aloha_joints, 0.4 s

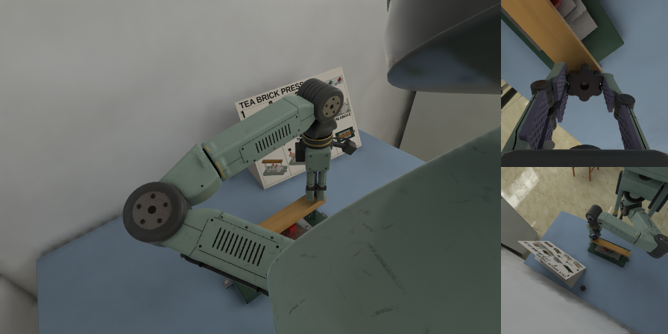R joints -52 103 65 133 64 99 34, 523 -97 155, 0 0 -100, 86 -50 0, 40. Torso joints 618. Base. Camera 130 206 665, 71 -26 -65, -43 -89 -12
[-0.901, 1.794, 1.133, 2.320, 1.111, 1.727, 0.592, 0.33, 0.618, 0.000, 0.000, 0.000]

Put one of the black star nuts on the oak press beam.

[-0.901, 1.794, 1.134, 2.320, 1.104, 1.719, 1.490, 0.23, 0.618, 0.000, 0.000, 0.000]
